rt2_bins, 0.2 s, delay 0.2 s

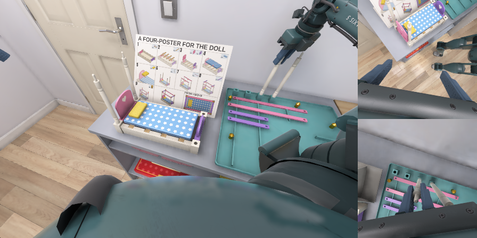R 412 -656 210, 24 -6 -97, -25 -97 0, 15. L 487 179 353, -3 -44 -90, -100 7 0, 110. Base. Head -27 49. Camera 99 -35 494, 58 -29 -76, -45 -89 0

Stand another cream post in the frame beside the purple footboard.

0 128 128 135 128 128 128 255 128 128 128 128 128 128 0 128 128 128 128 128
